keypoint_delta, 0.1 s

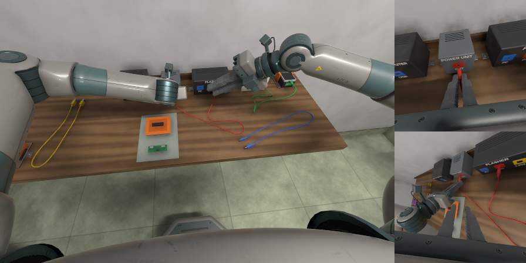R 58 389 454, -73 65 23, 68 73 8, 23. L -116 520 561, -8 71 70, 99 0 11, 9. Base. Camera 566, 0 82 57, 100 0 0

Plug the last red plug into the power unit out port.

R500500500 L500500504490500500509500502 B500500500
